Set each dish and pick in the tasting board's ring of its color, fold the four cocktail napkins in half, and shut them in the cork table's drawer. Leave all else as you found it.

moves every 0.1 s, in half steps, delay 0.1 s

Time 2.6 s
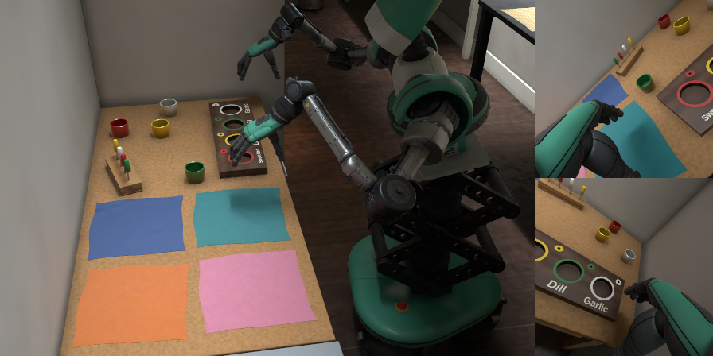C534 R491709709500600500400500502096t515488623i521606624m504606625r487607622l472604602e563712758 L491710585499600501600501499096t515512623i521394624m504394625r488393622l472396602e566706532

hold
R502492500 L502492500
R502476500500500502500e502484494 L502476500500500502500e502488506
R502456500e508466490 L504456500e504472512
R504440500e510450488 L504440500e508458516
R506438500e508448486 L504438500e504454516
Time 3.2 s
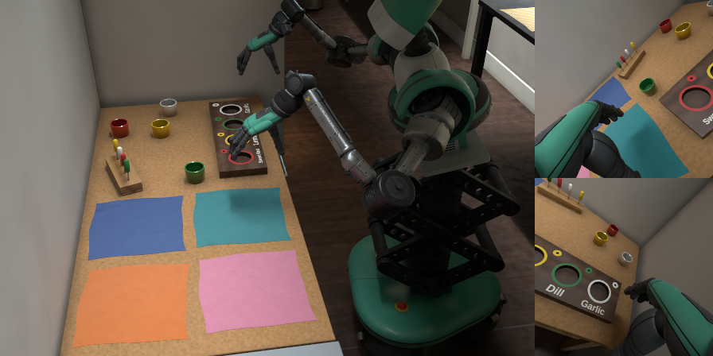C534 R491703709499600500400499502096t515488623i521606624m504606625r487607622l472604602e563709757 L491703585498600501600502499096t515512623i521394624m504394625r488393622l472396602e566703533

R502446500e508450488 L500446500500500500500e504456514
R498456500e510454490 L498456500e508458512
R498460500e512456492 L500460500e510460510
R500460500e512456490 L500460500e510460510
R500460500e512458490 L500460500e508460512
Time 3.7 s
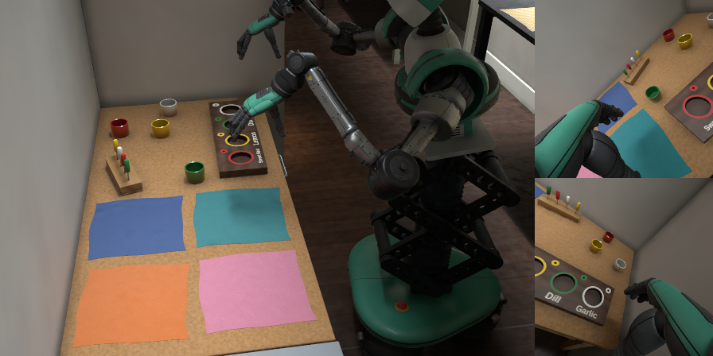C534 R492690710499600500400499502096t515488623i521606624m504606625r487607622l472604602e566696754 L491690585498600501600502499096t515512623i521394624m504394625r488393622l472396602e567692536

R498464500e512460488 L498464500e508462512
R498476500e514464490 L498474500500500498500e512466512
R498490498500500498500e510482492 L498492502e508484510
R500502500e504496494 L498502500e504500506
hold
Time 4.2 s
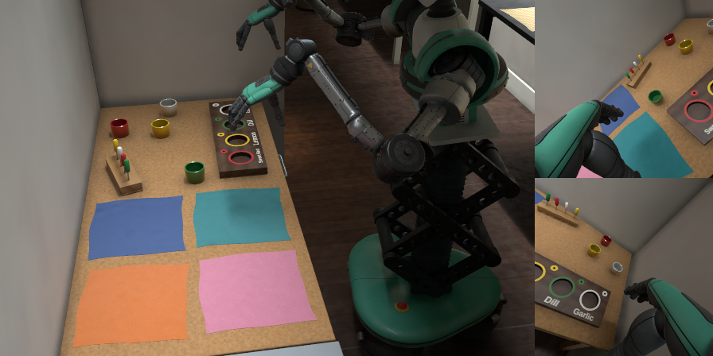C534 R492684709500600500400500501096t515488623i521606624m504606625r487607622l472604602e569687751 L491684585499600501600501499096t515512623i521394624m504394625r488393622l472396602e570684539

hold
hold
hold
B501501500
B504502502
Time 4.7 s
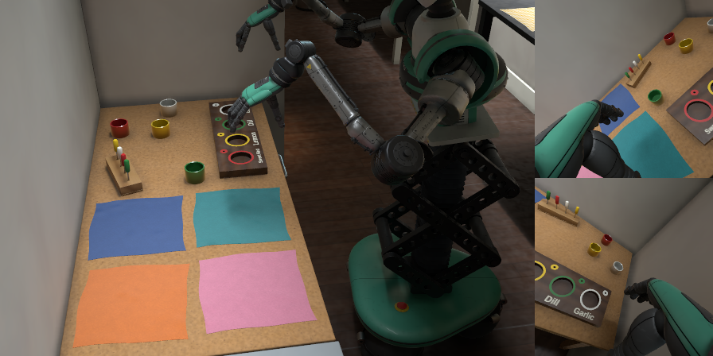C534 R492684709500600500400500502096t515488623i521606624m504606625r487607622l472604602e569688751 L491685585499600501600501499096t515512623i521394624m504394625r488393622l472396602e570685539

B510505504
B517508507
B523511508
R494500496 B527514510
B531516512
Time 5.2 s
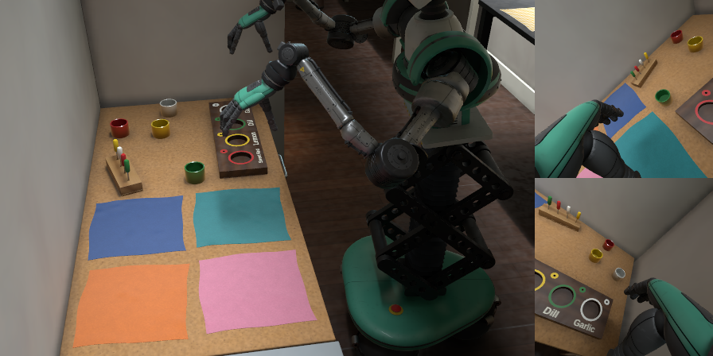C534 R483684703500600500400500500096t515488623i521606624m504606625r487607622l472604602e561688747 L485685579499600500600501501096t515512623i521394624m504394625r488393622l472396602e565685536

B535518514
B539519515
B541520516
B541521516
B541521516
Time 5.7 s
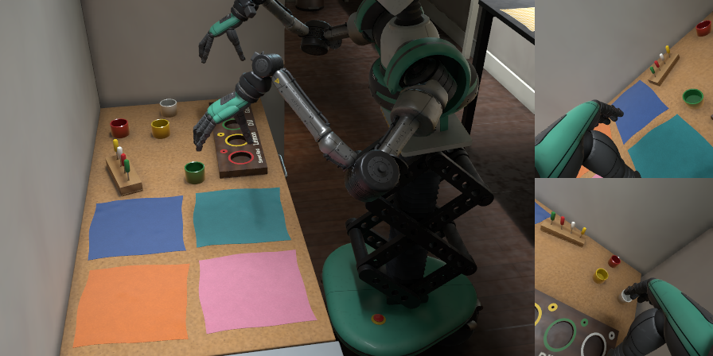C534 R462684687500600500400500495096t515488623i521606624m504606625r487607622l472604602e538688735 L470685563499600500600501506096t515512623i521394624m504394625r488393622l472396602e553685524

B540521516
B539520516
B537519514
B534516513
B529514511
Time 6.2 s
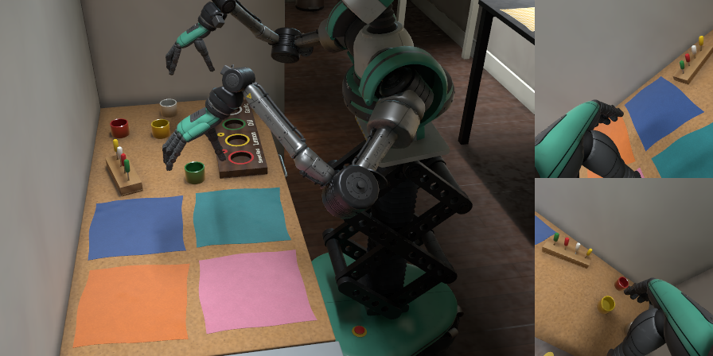C534 R440684667500600500401500489096t515488623i521606624m504606625r487607622l472604602e514688719 L455685544499600501599501511096t515512623i521394624m504394625r488393622l472396602e540685510

B524512510
B518510507
B513506505
B507503502
hold
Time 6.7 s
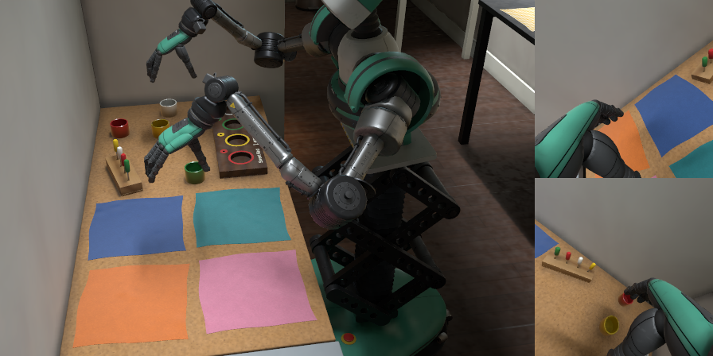C534 R430684657500600500401500487096t515488623i521606624m504606625r487607622l472604602e500688710 L447685534499600501599501514096t515512623i521394624m504394625r488393622l472396602e533685502

hold
hold
hold
hold
hold
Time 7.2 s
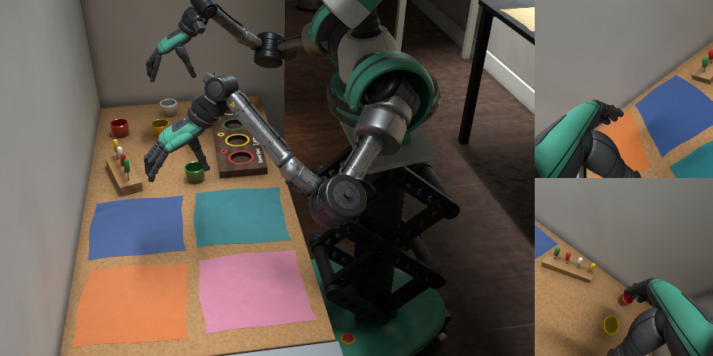C534 R430684658500600500401500487096t515488623i521606624m504606625r487607622l472604602e500688710 L448685535499600500599501514096t515512623i521394624m504394625r488393622l472396602e532685501

hold
hold
hold
Rr500498500
Ri501500500m501500500r500475500l501490505
Ri502500500m502500500r501445484l504460505
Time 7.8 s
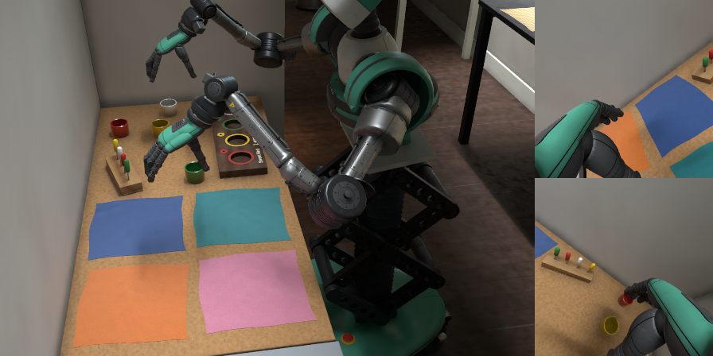C534 R430684657500600500401500487096t515488623i521606624m504606625r487605622l472604602e499688710 L447685535499600500599501514096t515512623i521394624m504394625r488393622l472396602e532685501

Rr502440459l507438484
Ri502500500r503460446l506447457
Rr501486460l503473455
Rr501498482l500496471
Rr500500495l500500492
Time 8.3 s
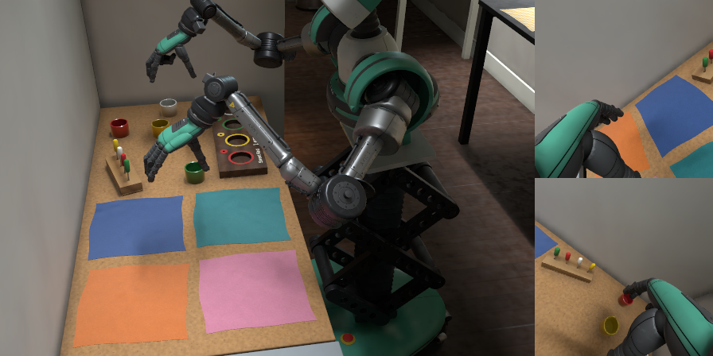C534 R430684658500600500401500487096t515488623i524605624m506606625r490540568l478538564e499688710 L447685535499600500599501514096t515512623i521394624m504394625r488393622l472396602e532685501

R500502502t500503501i500494501m500497500l501501496
R495508505t500509501i500492501m500491500
R486518512500502500500t500510501i500493501m500495500
R474534522500504500500t500504500i500496500m500495500
R464548533500506500500t500501500i500499500m500499500
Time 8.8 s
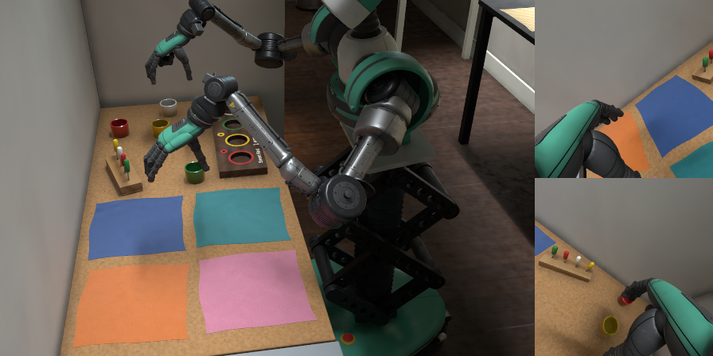C534 R428687659500600500401500487087t515497624i524598626m506600625r490540566l479539560e500688710 L447685535499600500599501514096t515512623i521394624m504394625r488393622l472396602e532685501

R458558538500506500500t500508501i500495500m500494500r500500499l500500499
R455560539500508502500t500502500i500499500m500498500r500500501l500500499
R460564536500508500500t500505501i500498500m500498500r500500499
R464566533502508500500t500497500i500502500r500500501l500500501
R472570526l500500501
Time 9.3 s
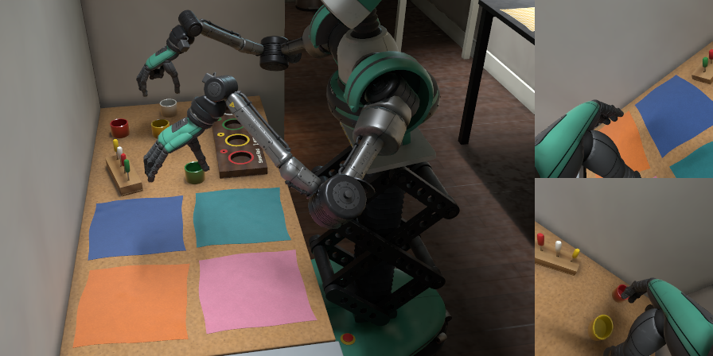C534 R417701668501600500400501493079t515501625i524594626m506596625r490540566l479539559e504692712 L447685535499600500599501514096t515512623i521394624m504394625r488393622l472396602e532685501

R481572517
R491564509500500502500
R498552502
R500536500
R500522500
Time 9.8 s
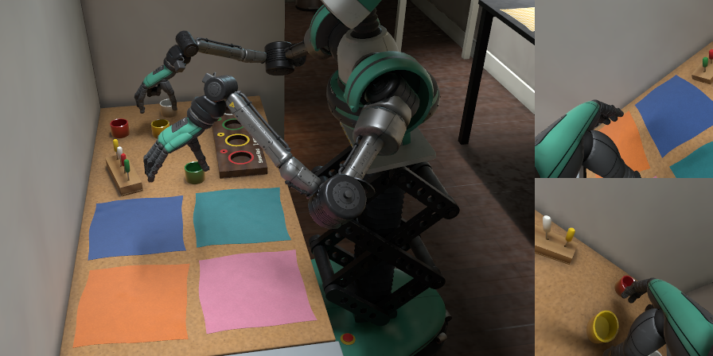C534 R414717671500600500400500495082t515498625i524596626m506596625r490540566l479539560e508696712 L447685535499600500599501514096t515512623i521394624m504394625r488393622l472396602e532685501

R500510500
hold
hold
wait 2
R502506500t500501500i500497500m501497500
R500516500t500503500i500496500m501495500
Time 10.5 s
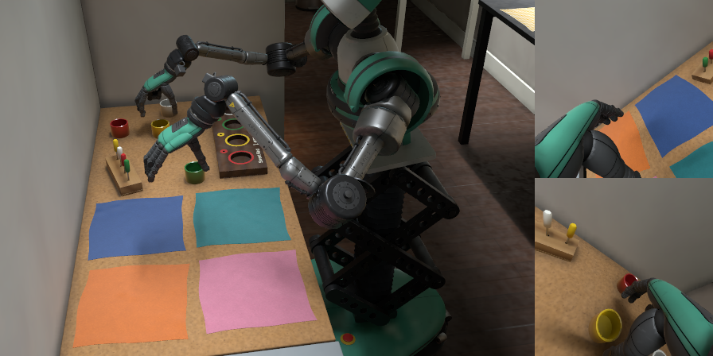C534 R414720671500600500400500495082t515498625i524595626m506596625r490540566l479539560e509697712 L447685535499600500599501514096t515512623i521394624m504394625r488393622l472396602e532685501

R500534500i500496500
R500546500i500497500m500497500
R502548500i500501500m499500500
R500540500t500506500i500497500m500496500r500500499l500500499
R500528500t500499500i500499500m500499500l501500500
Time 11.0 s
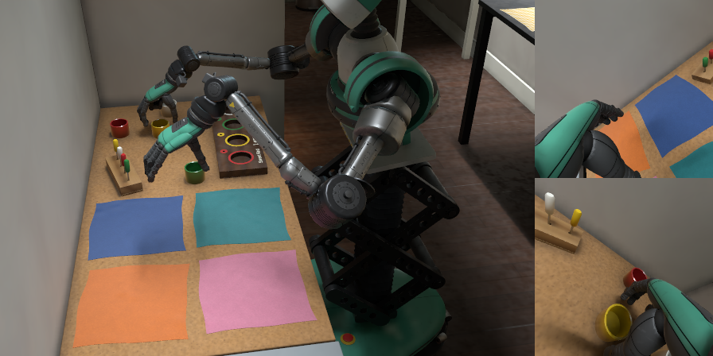C534 R414729671500600500400500495075t515501625i524592626m506591625r490540566l479539560e511700712 L447685535499600500599501514096t515512623i521394624m504394625r488393622l472396602e532685501

R500516498t500502500i500498500m500497500
R502508498t500499499i500501500m500502500
hold
Rm500502500
hold
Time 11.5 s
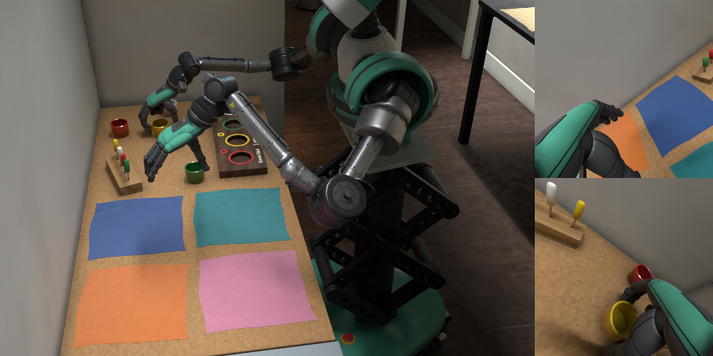C534 R414732671500600500400500495072t515503624i524591626m506591625r490540566l479539560e512701712 L447685535499600500599501514096t515512623i521394624m504394625r488393622l472396602e532685501

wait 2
Rt500504500i500498500m500497500
Rt500507500i500496500m500495500
Ri500496500
Rt500506500i500496500m500495500
Rt500505500i500496500m500495500
Rt500504500i500496500m500495500
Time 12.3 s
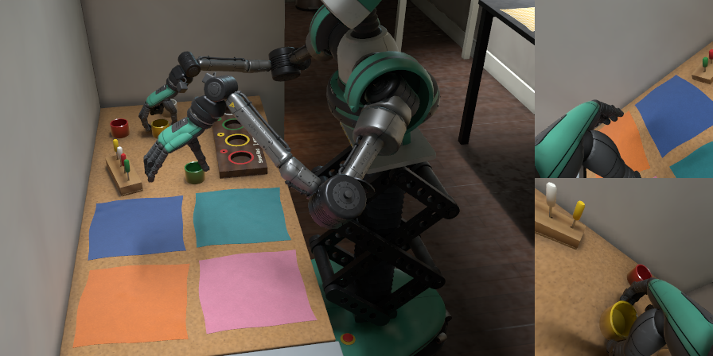C534 R414732671500600500400500495060t515511624i524586626m506585625r490540566l479539560e512701712 L447685535499600500599501514096t515512623i521394624m504394625r488393622l472396602e532685501

Rt500504500i500495500m500495500
Rt500504500i500495500m500495500
Ri500495500m500499500
Rt500499500i500495500m500501500
Rt500503500i500499500m500498500
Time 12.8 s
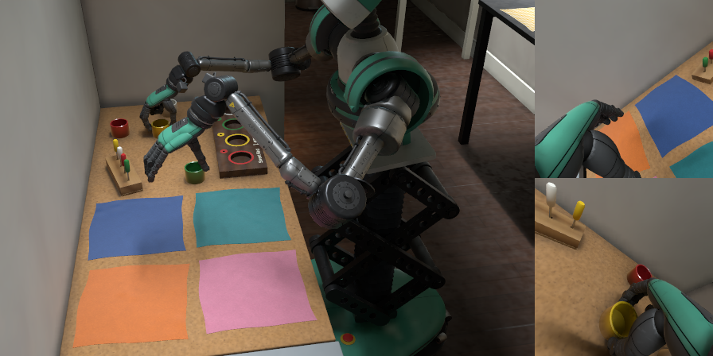C534 R414732671500600500400500495052t515514624i524580626m506581626r490540566l479539560e512701712 L447685535499600500599501514096t515512623i521394624m504394625r488393622l472396602e532685501

Rt500509500i500497500m500495499r500500498l500500498
Rt501515498i499495499m500492498r500500497
Rt501515498i499494499l500500497
Rt501515498i499492499m500491498r500500497l501500497
Rr500500497
Rl501501498
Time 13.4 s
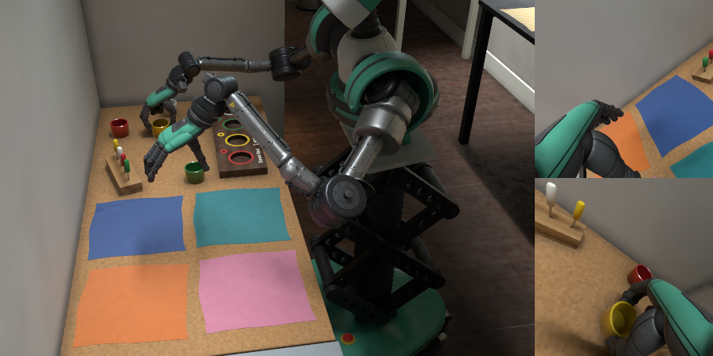C534 R414732671500600500400500495049t515515624i524579625m506580625r490540563l479539557e512701712 L447685535499600500599501514096t515512623i521394624m504394625r488393622l472396602e532685501

Rr500500497l500500498
hold
Rr500501497l500500498
R500492500
R500480500
R500460500r499501498l500501499
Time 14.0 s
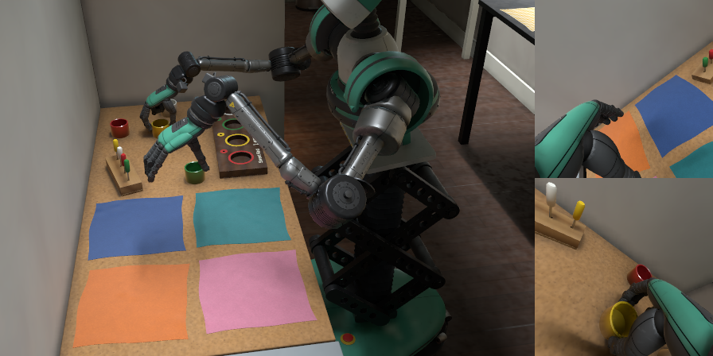C534 R414732671500600500400500495049t515515624i524579625m506579625r490540558l479540553e512701712 L447685535499600500599501514096t515512623i521394624m504394625r488393622l472396602e532685501

R504438501
R517426495
R538428488t501515498m500492499r500502499l500501499
R562448479500498500500
R579472474500496500500e530492531
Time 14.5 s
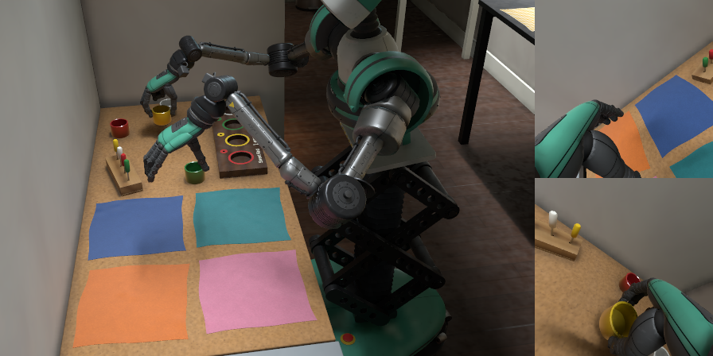C534 R417718670500600500400500495049t515515624i524579625m506579625r490542556l478541552e510698714 L447685535499600500599501514096t515512623i521394624m504394625r488393622l472396602e532685501

R586490471498494498500
R588498471
R588500471500496498500
R590502470500496498500
R590500470500496498500
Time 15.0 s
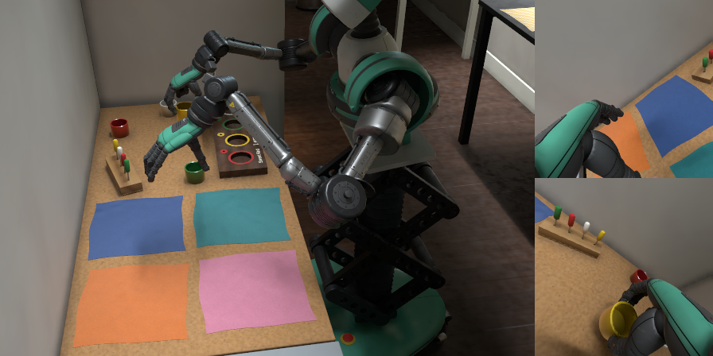C534 R437714663499600500400499491049t515515624i524579625m506579626r490543556l478541551e519697721 L447685535499600500599501514096t515512623i521394624m504394625r488393622l472396602e532685501

R590500470
R588500469498496498500
R588500471498496498500
R573502475500496498500
R541502486
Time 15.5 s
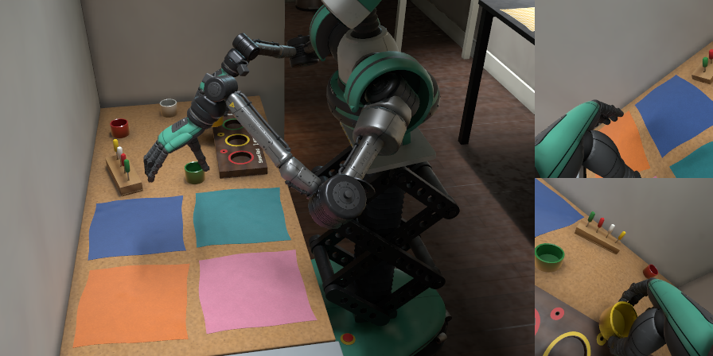C534 R459714656500600500401500488049t515515624i524579625m506579626r490543556l478541551e528696726 L447685535499600500599501514096t515512623i521394624m504394625r488393622l472396602e532685501

R513500494
hold
hold
R500500500
hold
